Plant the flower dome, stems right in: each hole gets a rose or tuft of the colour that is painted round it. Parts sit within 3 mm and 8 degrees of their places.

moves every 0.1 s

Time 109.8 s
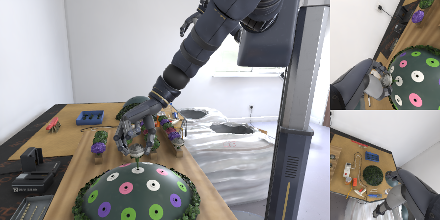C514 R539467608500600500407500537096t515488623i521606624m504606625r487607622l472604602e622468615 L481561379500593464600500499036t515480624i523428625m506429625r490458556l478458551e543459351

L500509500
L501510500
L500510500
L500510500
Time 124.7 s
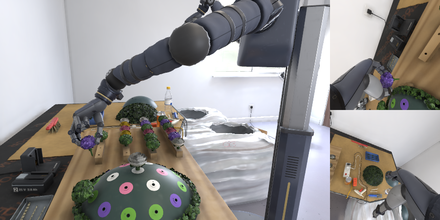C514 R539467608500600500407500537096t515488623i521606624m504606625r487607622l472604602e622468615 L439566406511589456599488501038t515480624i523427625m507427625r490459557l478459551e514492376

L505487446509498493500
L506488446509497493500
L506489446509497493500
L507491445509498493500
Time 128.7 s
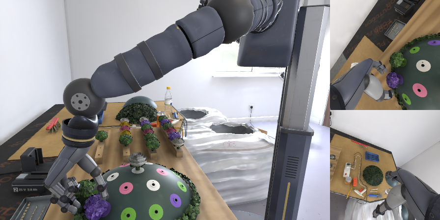C514 R539467608500600500407500537096t515488623i521606624m504606625r487607622l472604602e622468615 L459575348542591496591458499056t515489624i523418626m507418625r490459558l478460552e529482360

L490476502499501501500r500500504l500501503
L491479517499502502500i500498499r500501503l501501505
L493483533497503504500m500499500r500500502l501501504
L496488545495504505500i500499500r500500502l501500504
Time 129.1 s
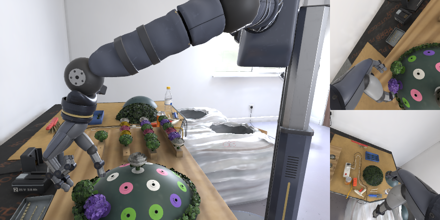C514 R539467608500600500407500537096t515488623i521606624m504606625r487607622l472604602e622468615 L455565356537592491593463497067t515495624i523412625m507412625r490460563l479461558e531477358

L498493552495504506500r500500502l500500502
L500497554495505507500r500500502l500500501
L501500554495505507500r500500502
L501502554495505507500e492504505
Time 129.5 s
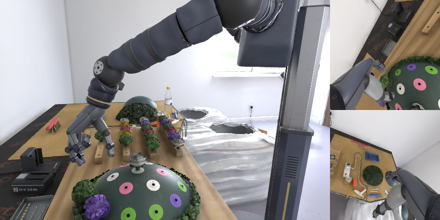C514 R539467608500600500407500537096t515488623i521606624m504606625r487607622l472604602e622468615 L454564380526595481596472493068t515495624i523412625m507412625r490460566l479461559e531476357

L502503553495505507500e490508507
L502503553495505506500
L503505553495505506500
L503505553495505507500
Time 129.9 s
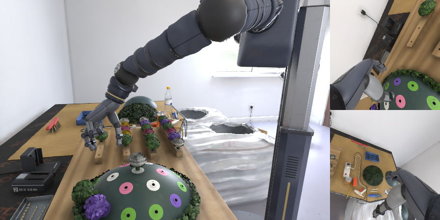C514 R539467608500600500407500537096t515488623i521606624m504606625r487607622l472604602e622469615 L455565403515595471597481487068t515495624i523412625m507412625r490460566l479461559e526481361

L504506553495505507500
L504507552495505507500
L503507552495505507500
L504508552494505506500
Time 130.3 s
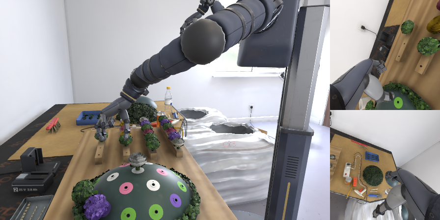C514 R539467608500600500407500537096t515488623i521606624m504606625r487607622l472604602e622469615 L456568426502593463598490481068t515495624i523412625m507412625r490460566l479461559e520493371

L504509552494505506500
L504510552495505507500e484526537
L504511551495505506500e485524539
L504511548496504505500e488523539
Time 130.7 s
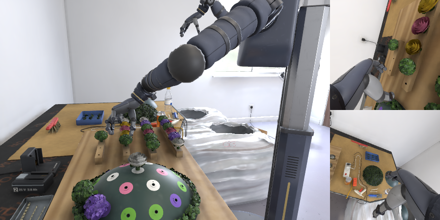C514 R539467608500600500407500537096t515488623i521606624m504606625r487607622l472604602e622468615 L457573448491590456597497474068t515495624i523412625m507412625r490460566l479461559e513505387

L504511541497502504500e492520535
L503510532
L502509521500501501500
L501507511
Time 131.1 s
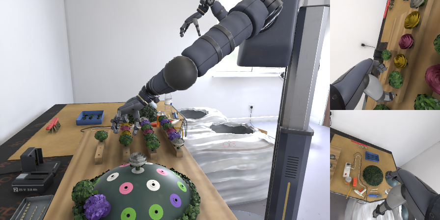C514 R539467608500600500407500537096t515488623i521606624m504606625r487607622l472604602e622468615 L458577461487588455596500473068t515495624i523412625m507412625r490460566l479461559e510512400

L501504504
hold
hold
hold
L500506500t500494500i500505500m500505500
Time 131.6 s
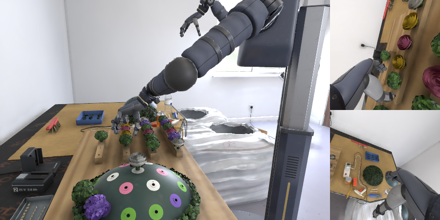C514 R539467608500600500407500537096t515488623i521606624m504606625r487607622l472604602e622468615 L458577461487588455596500473068t515495624i523412625m507412625r490460566l479461559e510513401

L500512499
L500514499t500494500i500505500m500505500
L500513500t500495500i500505500m500505500
L500510500t500496500i500505500m500505500
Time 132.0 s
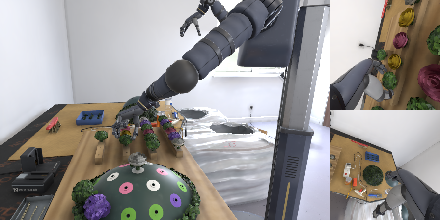C514 R539467608500600500407500537096t515488623i521606624m504606625r487607622l472604602e622468615 L458583461487588455596500473055t515488624i523418625m507418625r490460566l479461559e511515402

L500507500t500496500i500505500m500505500
Lt500496500i500505500m500505500
Lt500496500i500505500m500504500
L500500500t500499500i500501500m499500500
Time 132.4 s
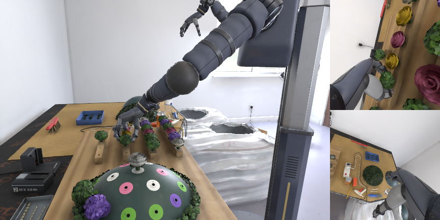C514 R539467608500600500407500537096t515488623i521606624m504606625r487607622l472604602e622468615 L458585461487588455596500473047t515485624i524423626m507423625r490460566l479461559e512515403

Lt501495500i500501500m500501500r500499499l500500499
Lt501490499i500503499m500503499r500500497l501500497
Lt501488499i500505499m500505499
Lr500500497l501499497
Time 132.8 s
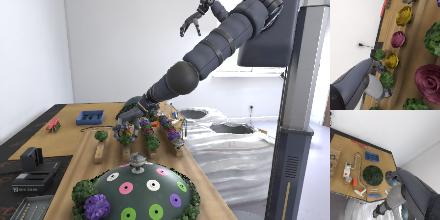C514 R539467608500600500407500537096t515488623i521606624m504606625r487607622l472604602e622468615 L458585461487588455596500473045t515483624i524423625m506424625r490460563l479461557e512515403

L500499500t501489498i499507499m500506499r500500497l501500497
L500494500t501489498r500500497l500500498
L500488500m500506499r500500497l500500498
L499483498r500499497l500500498
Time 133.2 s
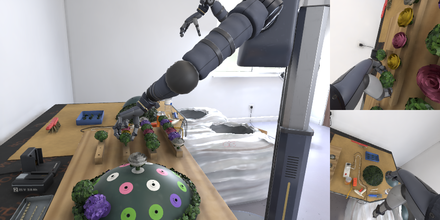C514 R539467608500600500407500537096t515488623i521606624m504606625r487607622l472604602e622468615 L458582461487588455596500473042t515482624i523425625m506425625r490460560l479461554e511515402

L498480493500500499500
L495483481500501497500r500499498l500499498e497484482
L491487469500502495500e499480474
L488490459500503491500e502477468
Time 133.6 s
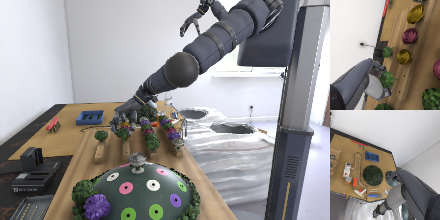C514 R539467608500600500407500537096t515488623i521606624m504606625r487607622l472604602e622468615 L457576456489589455596497472040t515481624i523425625m506426625r490459558l479460552e511508394

L486492454501504487500t501489499i500506500m500505499r499499499l500499499e504474467
L485493452502505486500
L485494452501505486500
L486495452501505485500r500498499l500499500
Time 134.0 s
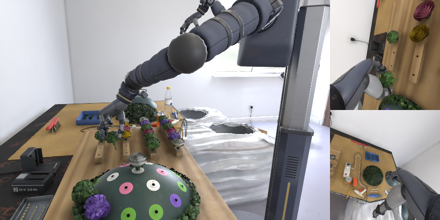C514 R539467608500600500407500537096t515488623i521606624m504606625r487607622l472604602e623468615 L451572433505590457591478464039t515480624i524426626m507426625r490458556l478459551e513498381

L486495452501505485500
L486497451501505486500
L487498451501505486500
L487498452501505486500
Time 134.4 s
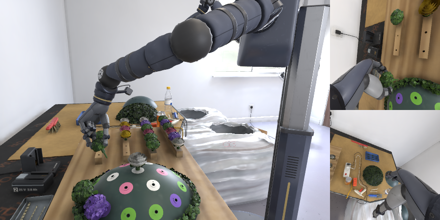C514 R539467608500600500407500537096t515488623i521606624m504606625r487607622l472604602e623468615 L445571411522588457581459458038t515480624i524426626m507427625r490457556l478458551e514492376

L488499453501506486500
L488500454501505487500
L490502456501504488500
L494503463500503492500
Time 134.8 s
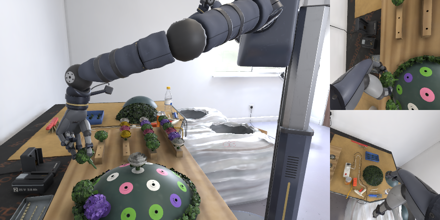C514 R539467608500600500407500537096t515488623i521606624m504606625r487607622l472604602e623468615 L440570391536583457568445451038t515480624i524426626m507427625r490457556l478458551e510492380

L497504471500502497500
L501505482500501499500
L504505492
L503504498
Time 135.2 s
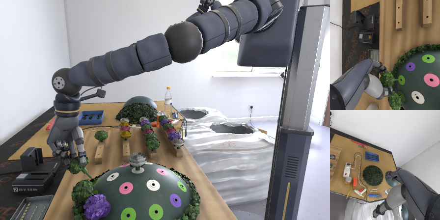C514 R539467608500600500407500537096t515488623i521606624m504606625r487607622l472604602e623468615 L440573383538582457565443450038t515480624i524426626m507427625r490457556l478458551e510493381

hold
hold
hold
L502501500
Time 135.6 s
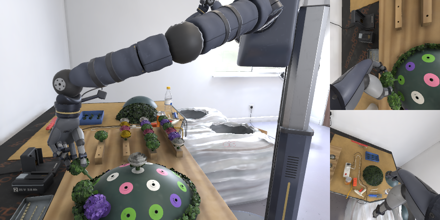C514 R539467608500600500407500537096t515488623i521606624m504606625r487607622l472604602e623468615 L441573382538582456565443450038t515480624i524427626m507427625r490457556l478458551e510493381

L504503500
L505504499
L505506499
L506507500
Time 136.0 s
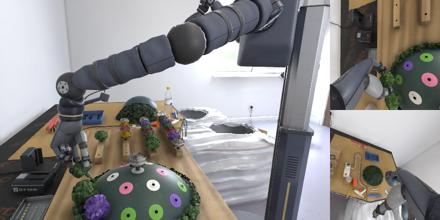C514 R539467608500600500407500537096t515488623i521606624m504606625r487607622l472604602e622468615 L443575382538582456565443450038t515480624i524427626m507427625r490457556l478458551e511493380

L507508500
L507508499e503498495
L507507499
L505505500
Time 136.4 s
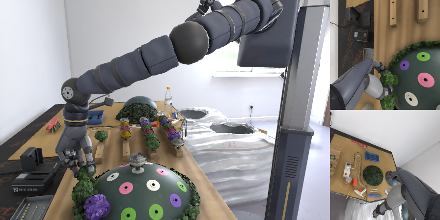C514 R539467608500600500407500537096t515488623i521606624m504606625r487607622l472604602e622469615 L446579382538581456565443450038t515480624i524427626m507427625r490457556l478458551e513493378

L503504500
hold
hold
hold
Lt500495499i500503499m500502499
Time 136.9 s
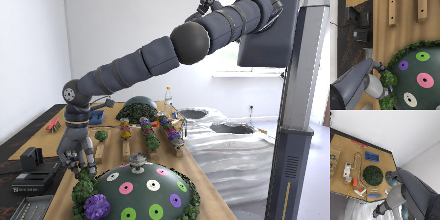C514 R539467608500600500407500537096t515488623i521606624m504606625r487607622l472604602e622469615 L446579382538582456565443450038t515480624i524427626m507427625r490457556l478458551e513493378

L500499500t500501500i500501500m500501500
L499499500t500502500i500498500m500498500
L498498500t500502500i500497500m500497500
L495494501t500503500i500496500m500496500
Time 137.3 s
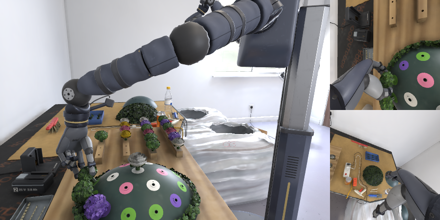C514 R539467608500600500407500537096t515488623i521606624m504606625r487607622l472604602e622469615 L446579382538582456565443450042t515482624i524425626m507425625r490457556l478458551e513493378

L492489502t500507500i500492500m500492500r500501502l500501501
L492486505t500512500i500488500m500488500r500504504l501502505
L496486511500500501500r500501505l500501503
L507490523500499504500r500501503l501501505
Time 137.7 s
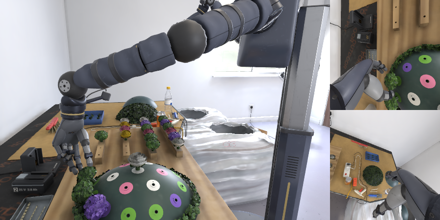C514 R539467608500600500407500537096t515488623i521606624m504606625r487607622l472604602e622469615 L443574385537582456566443450065t515493624i524413626m507413625r490459560l478460554e512492379

L520493534500497507500r500499504l501501504
L528496540501495511500
L531497543501494513500r500500503l500500502
L533499546502493514500r500500502
